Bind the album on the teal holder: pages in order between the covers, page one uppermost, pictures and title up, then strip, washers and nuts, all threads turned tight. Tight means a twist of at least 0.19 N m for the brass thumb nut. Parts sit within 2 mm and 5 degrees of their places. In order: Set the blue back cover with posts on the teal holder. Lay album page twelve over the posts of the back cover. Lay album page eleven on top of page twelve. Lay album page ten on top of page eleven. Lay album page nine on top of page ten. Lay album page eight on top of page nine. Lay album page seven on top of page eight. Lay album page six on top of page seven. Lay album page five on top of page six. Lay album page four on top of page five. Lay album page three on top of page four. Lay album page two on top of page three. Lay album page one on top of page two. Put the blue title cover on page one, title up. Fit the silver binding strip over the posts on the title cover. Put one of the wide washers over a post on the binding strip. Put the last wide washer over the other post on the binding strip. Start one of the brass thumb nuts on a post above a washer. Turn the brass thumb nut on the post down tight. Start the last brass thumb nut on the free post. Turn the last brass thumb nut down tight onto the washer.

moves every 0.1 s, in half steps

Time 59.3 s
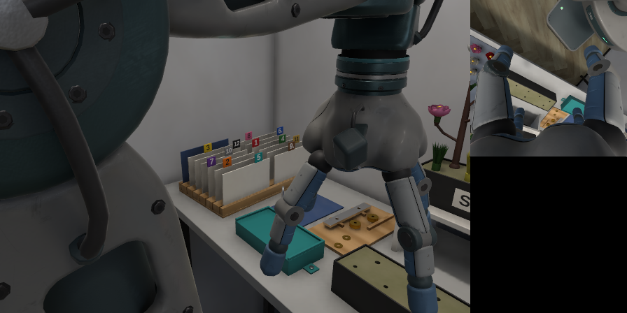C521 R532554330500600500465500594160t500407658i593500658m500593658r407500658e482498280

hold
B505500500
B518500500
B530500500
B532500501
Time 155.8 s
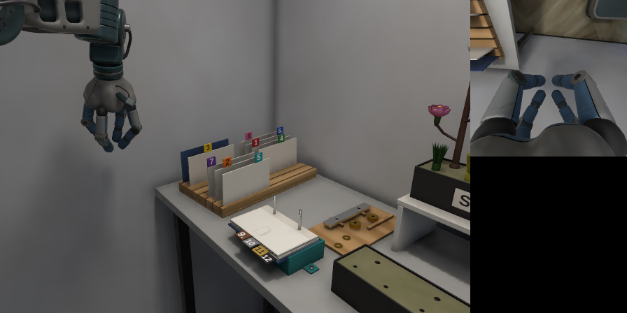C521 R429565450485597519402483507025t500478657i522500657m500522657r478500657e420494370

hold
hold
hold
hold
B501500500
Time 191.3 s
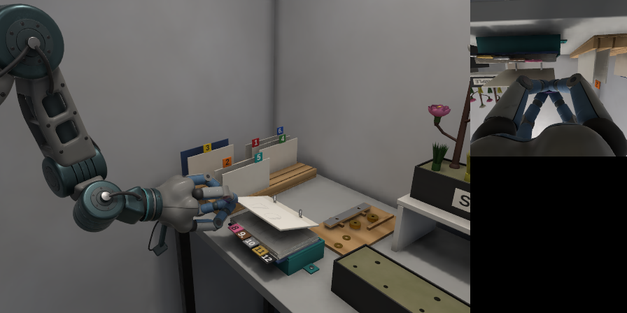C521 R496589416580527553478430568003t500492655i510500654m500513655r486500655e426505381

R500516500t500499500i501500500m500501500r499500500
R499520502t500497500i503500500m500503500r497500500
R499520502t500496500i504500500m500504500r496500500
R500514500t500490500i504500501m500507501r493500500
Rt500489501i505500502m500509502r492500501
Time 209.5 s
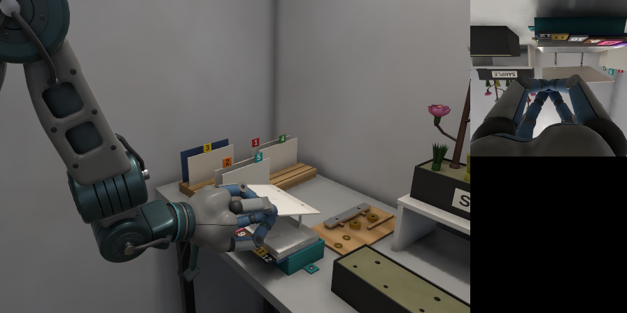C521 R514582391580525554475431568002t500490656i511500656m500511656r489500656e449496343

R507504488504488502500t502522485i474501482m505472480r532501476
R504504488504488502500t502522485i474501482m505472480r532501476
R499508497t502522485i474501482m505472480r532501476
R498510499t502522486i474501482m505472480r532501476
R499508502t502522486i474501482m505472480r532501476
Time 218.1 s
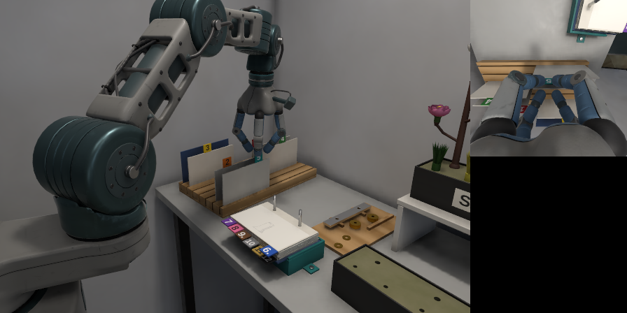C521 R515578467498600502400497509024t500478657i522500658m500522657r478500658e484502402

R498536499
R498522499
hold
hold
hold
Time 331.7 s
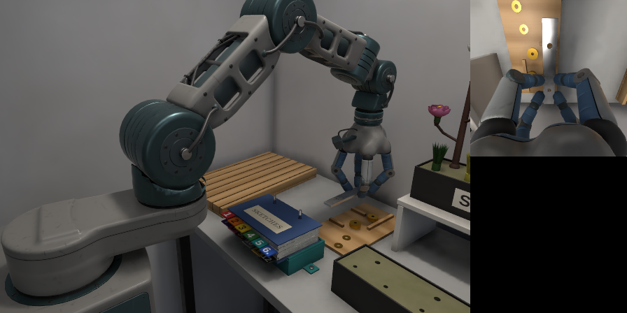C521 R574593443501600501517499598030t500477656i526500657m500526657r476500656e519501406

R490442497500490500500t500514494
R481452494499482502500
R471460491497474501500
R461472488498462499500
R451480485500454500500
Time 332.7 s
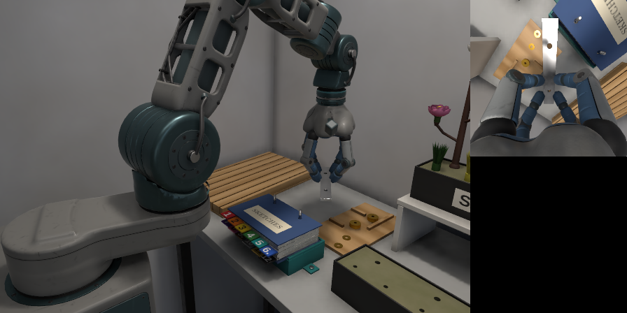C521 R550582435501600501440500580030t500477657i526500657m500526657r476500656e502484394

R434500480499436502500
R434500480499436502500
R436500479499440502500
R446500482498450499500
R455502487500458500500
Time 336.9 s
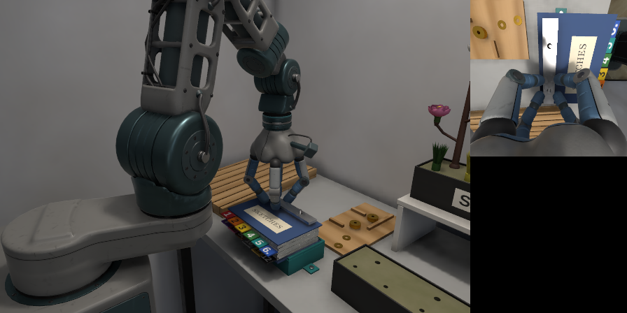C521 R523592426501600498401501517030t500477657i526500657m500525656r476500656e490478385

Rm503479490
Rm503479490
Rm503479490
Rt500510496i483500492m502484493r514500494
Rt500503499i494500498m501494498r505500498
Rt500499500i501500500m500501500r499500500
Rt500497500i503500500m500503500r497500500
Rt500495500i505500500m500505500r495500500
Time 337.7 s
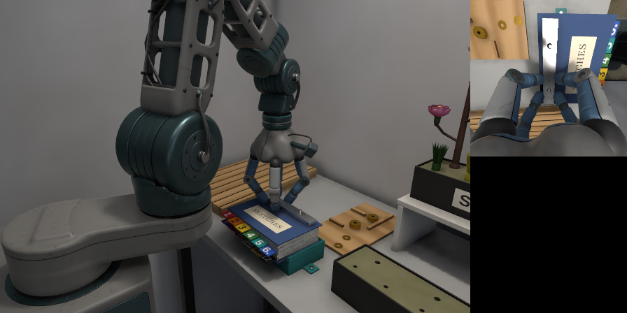C521 R523592426501600498401501517034t500474657i528500657m500527657r474500656e490478385

hold
hold
Ri500500499m500503500r498500500
R500500500i499500500r498500500
Ri499500500
R500496500
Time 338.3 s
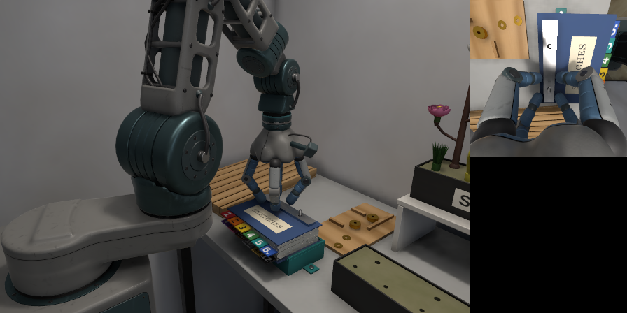C521 R523592426501600498401502517042t500470657i531500657m500532656r469500656e490478385

R500478500r500500501
R500460500500502500500t500498500m500499501
R500458500500506500500i501500500m500500501r499500501
R500466500500514500500t500498500
R500480500502526501500
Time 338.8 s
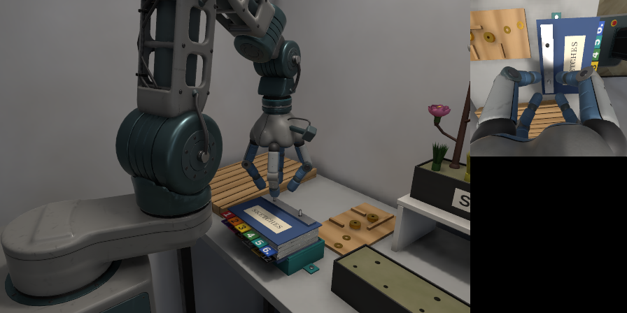C521 R523583426501600498403502524045t500468657i532500657m500532657r469500657e486477381

R500492500504534502500
R500500500502532501500r499500500
R500500500502526501500m500501500
R500500500502518501500i501500500
R501500498500510500500
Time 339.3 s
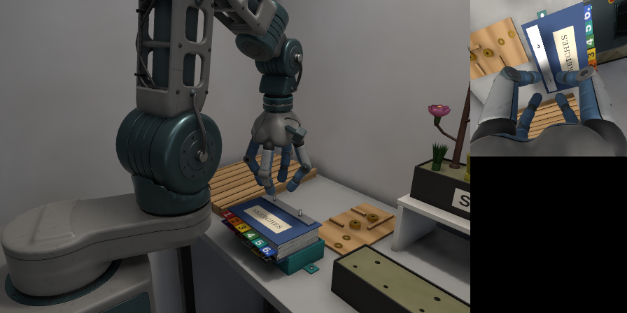C521 R523583426500600500412500547046t500468657i532500657m500533657r468500657e486476380

R500500500500504500500
hold
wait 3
Rt500499500i501500501r499500501
Rt500491503i514500504m500509503r486500504
Rt500472506i542500505m500528506r459500505
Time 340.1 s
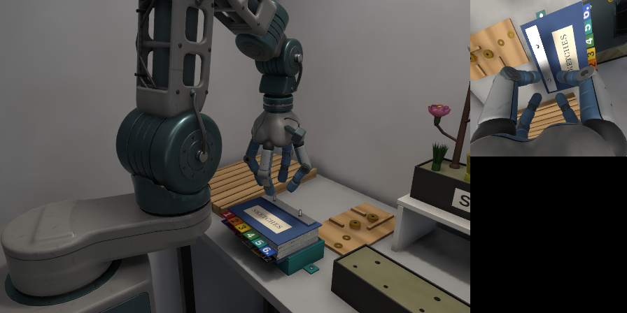C521 R523583426500600500412500547050t500466658i535500658m500534658r465500658e486476380

Rt500455504i572500492m500543504r431500494
Rt500454498i575500479m500551497r425500480
Rt500468495m500538495r445500476
Rt500482495m500522495
Ri511500491
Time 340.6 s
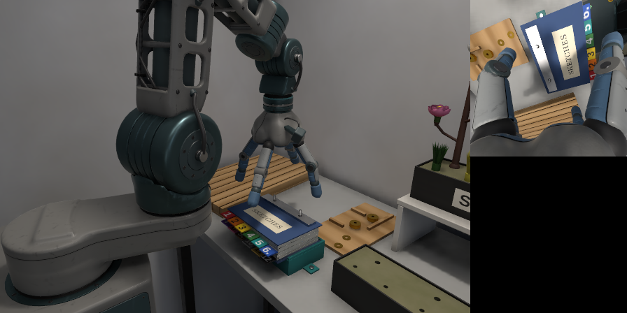C521 R523583426500600500412500547160t500410659i619500643m500591659r381500642e486476380

Rr495500496
R506500497t500505500m500495500
R537500481t500512500m500488500
R572500464t500511500
R590500455t500510499m500490499
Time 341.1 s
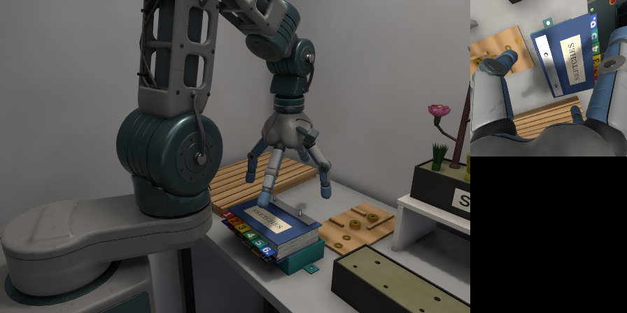C521 R530583422500600500412500547147t500418658i624500638m500583658r376500638e489477379

R590500455t500511499m500490499
R586504458t500511500m500490500
R580508461t500512500m500489500
R559522471t500513500m500489500
R537534481t500512500m500489500
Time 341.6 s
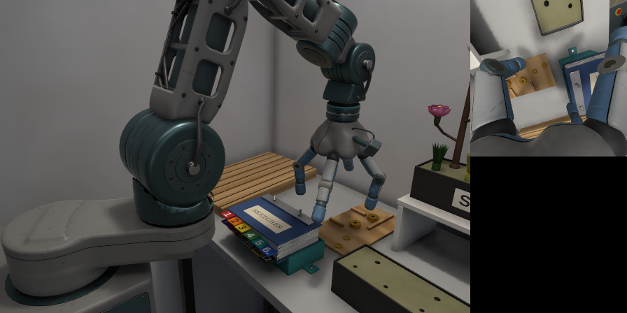C521 R552585412499600500412499547115t500435657i624500638m500569658r376500638e502481378

R518544492t500512500m500489500
R509552496t500512500m500489500
R503554499t500512500m500489500
R500550500t500512500m500488500
R500540500t500512500m500488500
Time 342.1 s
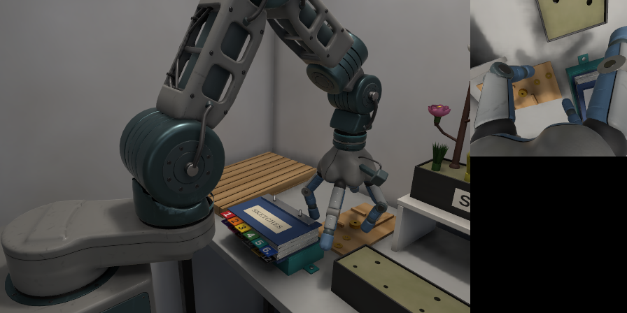C521 R554598411500600500412500547080t500454657i624500638m500553658r376500638e509485382

R500530500t500512500m500488500
R500522500t500512500m500487500
R498514499t500512500m500487500
Rt500512500m500487500
R500500500t500512500m500487500
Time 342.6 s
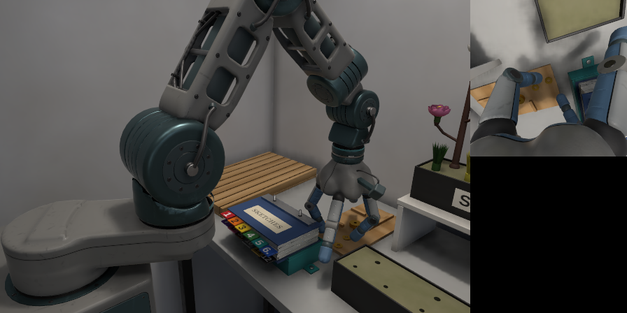C521 R554604411500600500412500547042t500473658i624500638m500534658r376500638e512487383

Rt500511500m500487500
Rt500505500m500487500
Rt500502499m500496499
Rt500508497i498500502m500489495r501500501
Rt500502500i500500499m500495499r500500499
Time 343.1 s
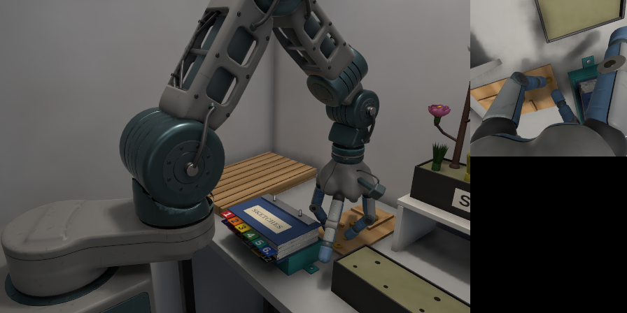C521 R554604411500600500412500547017t500484657i624500639m500520657r376500638e512487383

Rt500506497i498500502m500487495r501500501
Rt500512493i495500504m500479488r505500504
Rt500498501i501500499m500502502r499500499
Rt500500501i499500500m500500501r501500501
Rt500496503i493500505m500507504r507500505
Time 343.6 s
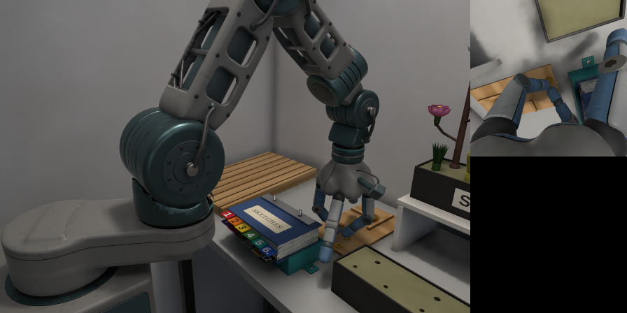C521 R554603411500600500412500547003t500488655i622500640m500510654r378500640e512487383

Rt500496502i502500498m500506503r498500498
Ri503500498r497500497
R498498499i506500495
hold
R500500500
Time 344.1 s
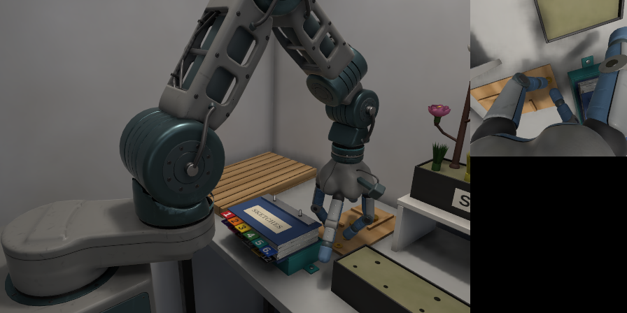C521 R554603410500600500412500547012t500484657i623500638m500515657r377500638e511487383

hold
R500502500
R497506501
R497510501
R499512502
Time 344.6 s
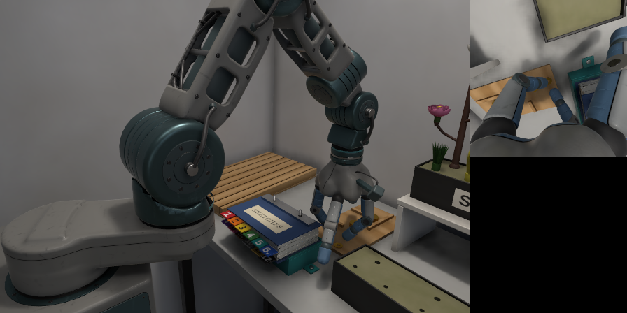C521 R554605411500600500412500547012t500484657i624500638m500515657r376500638e512487384

R500512500
R500512500
R500510500
R500510500
R500510500
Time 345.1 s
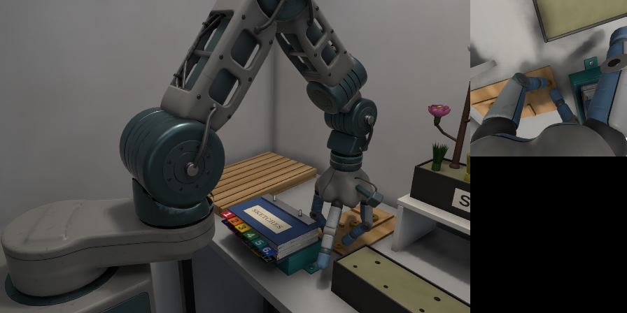C521 R554608411500600500412500547012t500484657i624500638m500515657r376500638e513489385

R500510500
R500508500
R500508500
R500506500
R500500500
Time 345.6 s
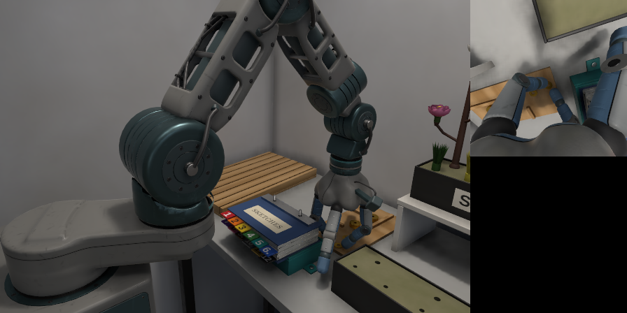C521 R554609411500600500412500547012t500485657i624500638m500515657r376500638e514490385

Rm500501501
hold
Rt500499501
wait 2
Rt500505500m500495500
hold
Rt500506500m500495500
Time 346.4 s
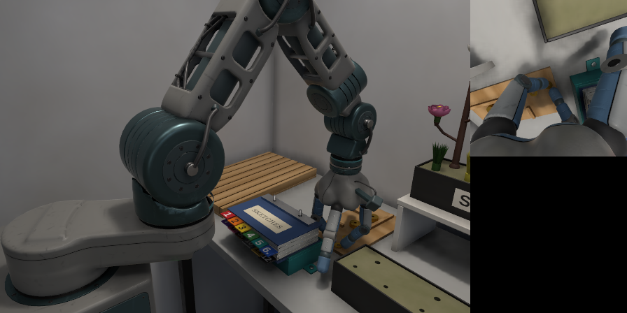C521 R554609411500600500412500547006t500488658i624500638m500513658r376500638e514489385

Rt500505500m500495500
Rt500505500m500495500
Rt500501499m500498499
Rt500505497i498500502m500493496r502500502
R500500500t500506496i495500504m500492495r504500504
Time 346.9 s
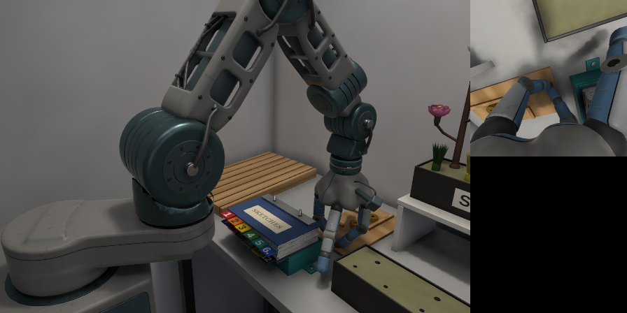C521 R554609411500600500412500547000t500492657i623500639m500509658r377500639e514489385

R500500500t500506497i493500506r507500505
Ri493500505r507500505
Ri493500505r507500505
Ri493500505r506500504
hold
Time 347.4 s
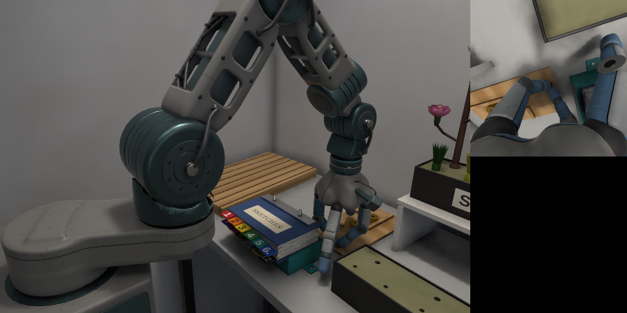C521 R554609411500600500412500547000t500492657i613500646m500509658r387500646e514489385

Ri496500503r505500503
Ri495500503r504500503
hold
R500494500i496500503r503500502
R500488500i497500502r504500503
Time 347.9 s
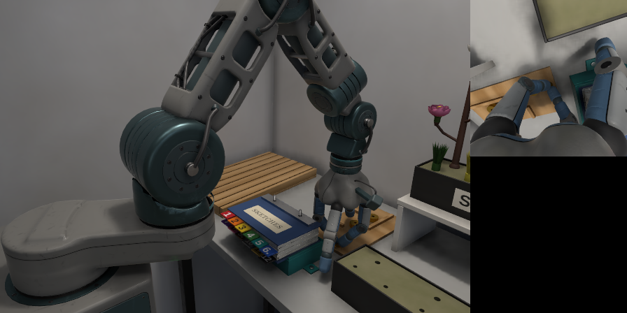C521 R554608411500600500412500547000t500492657i607500650m500509658r392500649e514489385

R500482500i497500502r504500503
R500474500i495500503r504500503
R500458500r504500503
R500442500
R500436500
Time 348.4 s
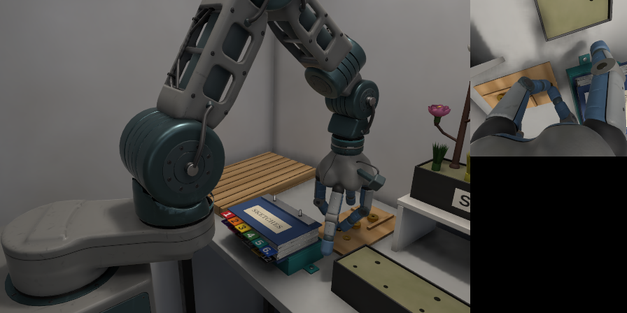C521 R554597411500600500412500547000t500492657i602500653m500509658r397500654e509485382

R498436499r500500499
R494444499
R482454499
R451466498r501500500
R423478499
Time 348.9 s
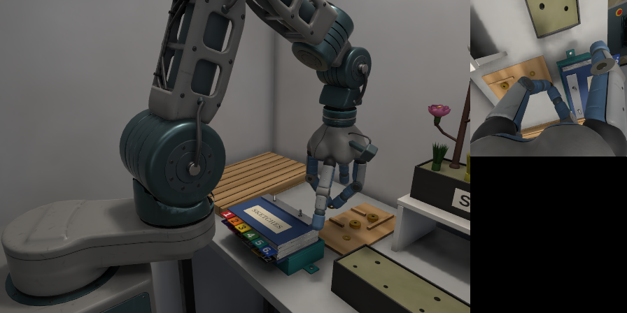C521 R547585410500600500412500548000t500492657i602500653m500509658r398500653e499480377

R419490499
R435498499
R457502500
R473500499
hold
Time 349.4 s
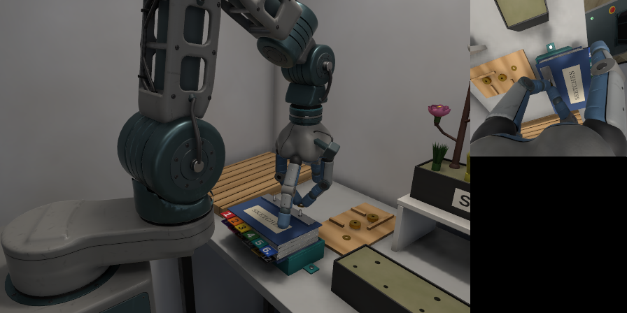C521 R533584410501600500412500547000t500492657i602500653m500509658r398500653e489476373

hold
hold
R500500500
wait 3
R500502500
R499504502
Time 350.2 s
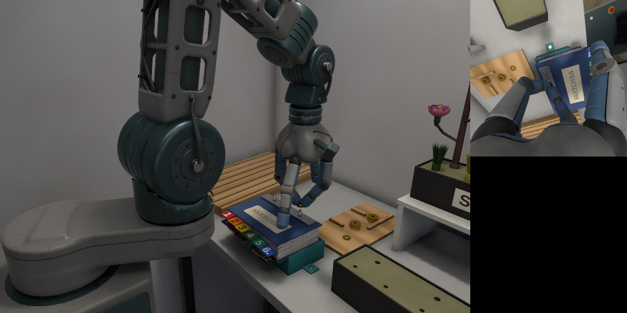C521 R533584410500600500412500547000t500492657i602500653m500509658r398500653e489476373

R499508502
R499508502
R500508500
R500508500
R500510500
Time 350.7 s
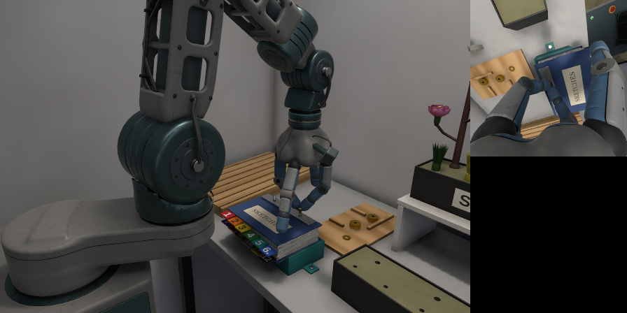C521 R533587411500600500412500547000t500492657i602500653m500509658r398500653e490477374

R500512500
R498512499
R500512500
R500500500
hold
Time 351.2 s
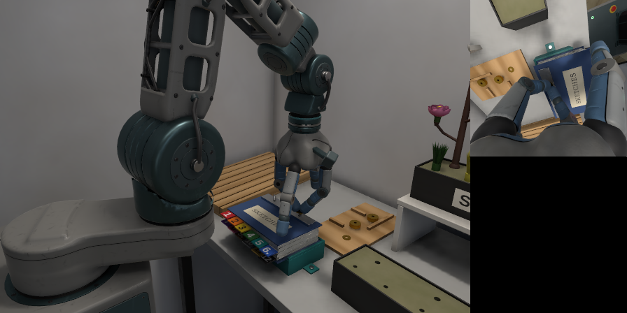C521 R533588411500600500412500547000t500492657i602500653m500509657r398500653e491477374

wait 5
Rt500503498i503500498m500494497r496500499
Rt500498499i512500493m500500498r487500493
Rt500493500i518500488m500506500r485500490
Rt500492501m500507501r483500487
Rt500493501i512500490m500507501r490500492
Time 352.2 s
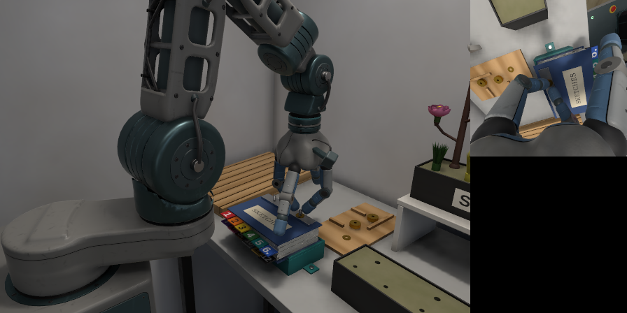C521 R533588411500600500412500547007t500487657i617500644m500513657r383500644e491477374

Rt500497500i507500494m500503500r492500494
Rm500501500
hold
R532498508500496500500
R575498520500492500500
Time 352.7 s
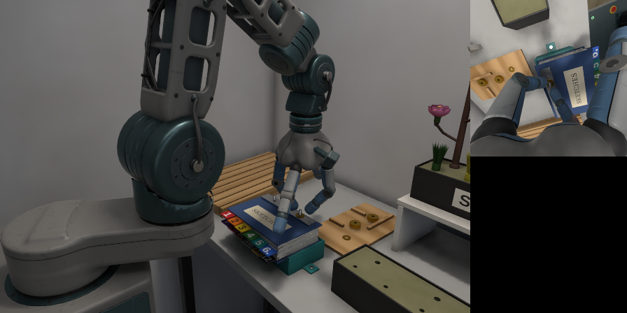C521 R535588411500600500411500546013t500484657i624500638m500516657r376500638e492477375

R604502527500492500500
R607504528500492500500
R586514522501492498500
R559530516501494498500
R532544508
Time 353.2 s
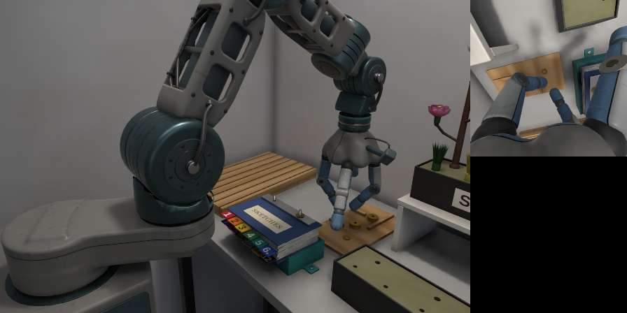C521 R559591417499600500408499540013t500484657i624500638m500516657r376500638e509486384

R513550505
R504546502
R500538500
R498528499
R498518499
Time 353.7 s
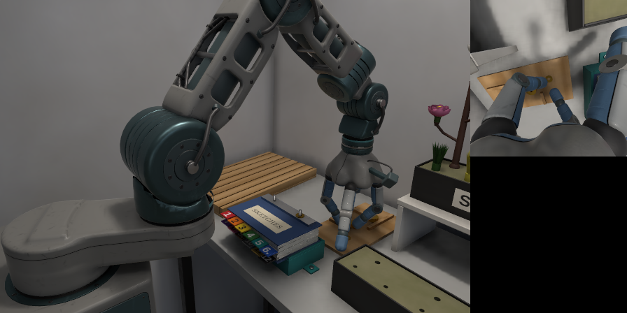C521 R561603418500600500408500540013t500484657i624500638m500516657r376500638e515491388

R500508500
hold
hold
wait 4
R500502500
R500506500
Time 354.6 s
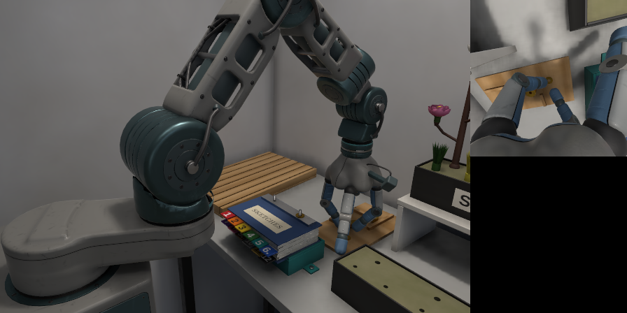C521 R561604418500600500408500540013t500484657i624500638m500516657r376500638e515491388

R500510500
R500510500
R500510500
R499512502
R499512502
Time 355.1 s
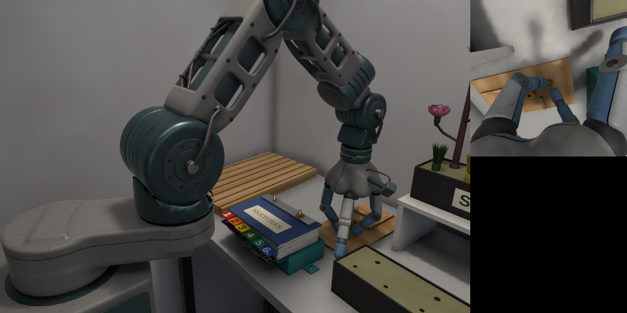C521 R561607418500600500408500540013t500484657i624500638m500516657r376500638e517492389

R500510500
R498508499
R500508500
R500510500
R500510500
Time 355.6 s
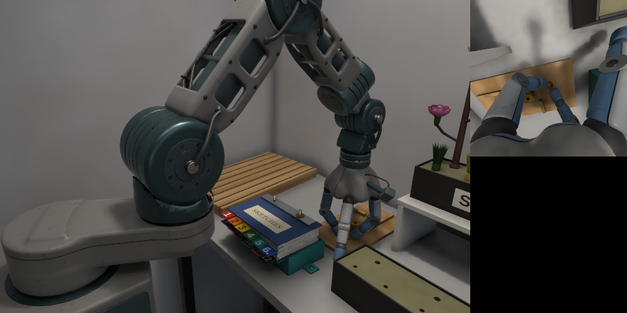C521 R561609418500600500408500540013t500484657i624500638m500516657r376500638e518493390

R500508500
R500500500
Rt500501501
hold
hold
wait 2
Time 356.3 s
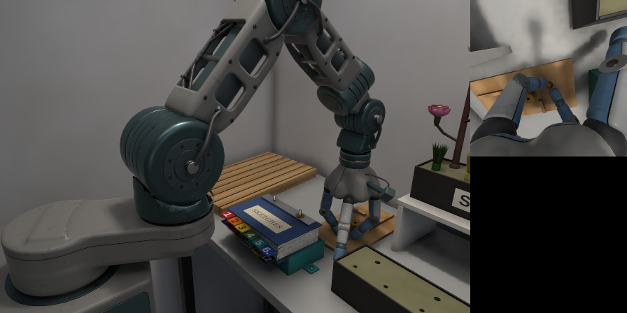C521 R561609418500600500408500540012t500485658i624500638m500516657r376500638e518493390

Rt500506500m500495500
hold
Rt500506500m500495500
Rt500506500m500495500
Rm500495500
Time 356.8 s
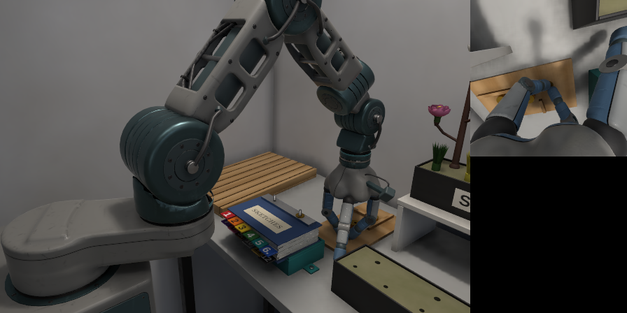C521 R561609418500600500408500540000t500493658i624500638m500510658r376500638e517493390

Rt500502499m500499499
R500502500t500504497i498500502m500494496r501500501
Rt500506496i493500506m500491495r505500505
Rr507500506
Ri493500505r507500506
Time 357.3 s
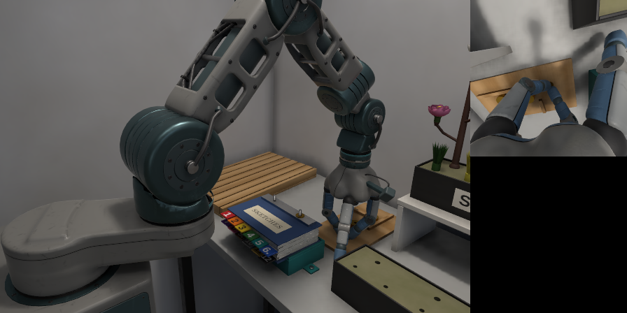C521 R561609418500600500408500540000t500493658i618500643m500510658r381500642e518493390

Ri493500505r507500505
R500498500i493500505r507500505
R500492500i493500505r507500505
R500486500i493500504r507500505
R500480500i493500504r507500505
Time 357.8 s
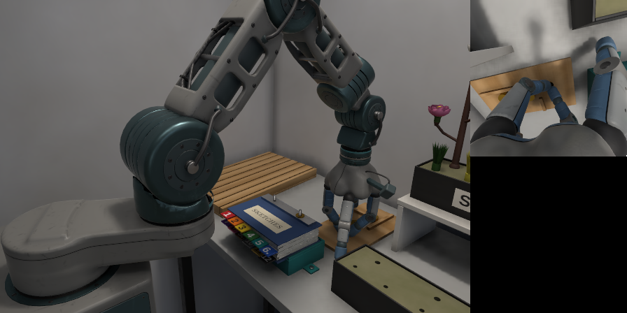C521 R561607418500600500408500540000t500493658i608500650m500510658r391500650e517493389

R498472499i494500504r505500503
R500456500r502500501
R500444500i497500502
R500440500r501500500
R498442499
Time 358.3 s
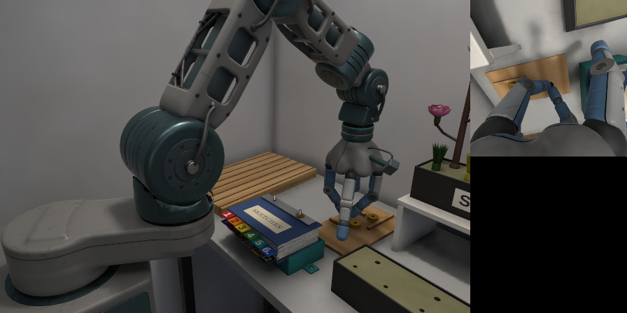C521 R561594418500600500408500540000t500493658i603500653m500510658r395500652e512488386

R495448502r503500501
R479456505
R456464510
R431474518
R408486523
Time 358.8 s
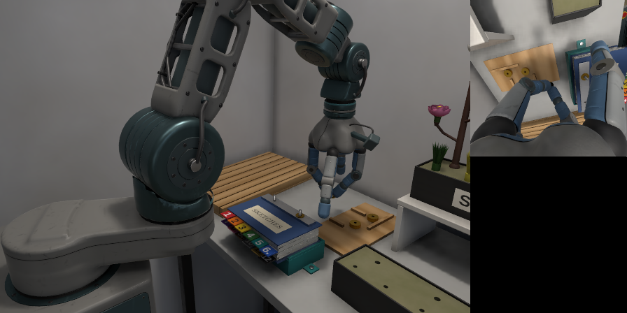C521 R549584421501600500408500540000t500493658i603500653m500510658r397500653e502482383

R396498524
R397500522
R412500520
R428500516
R448502513
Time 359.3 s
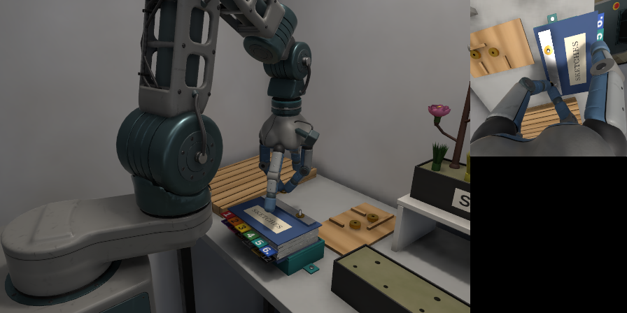C521 R526584426501600500408501540000t500493658i603500653m500510658r397500653e488477381

R467500507
R482500504
R492500502
hold
hold
hold
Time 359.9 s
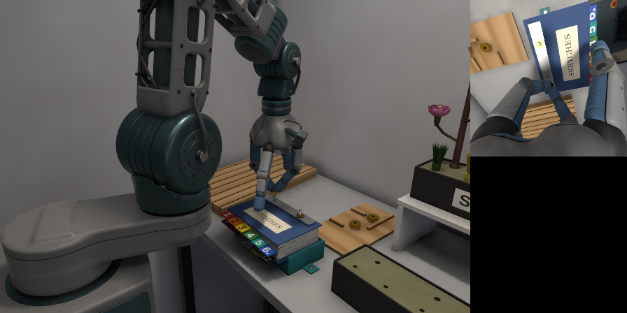C521 R522584427500600500408500540000t500493658i603500653m500510658r397500653e486477381

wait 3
R500502500
R501506503
R501510503500498500500
R501510503
R500508500
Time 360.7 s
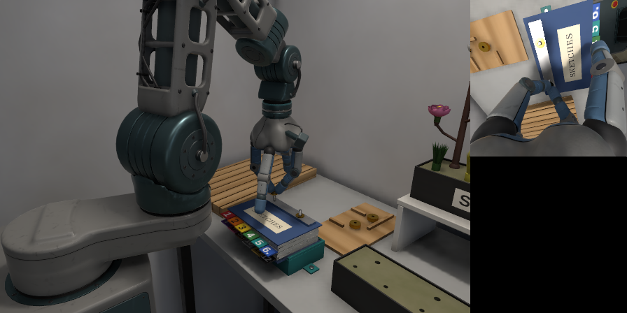C521 R522586427500600500408500539000t500493658i603500653m500510658r397500653e487477382

R500508500
R500510500
R500512500
R500512500r501500501
R500512500
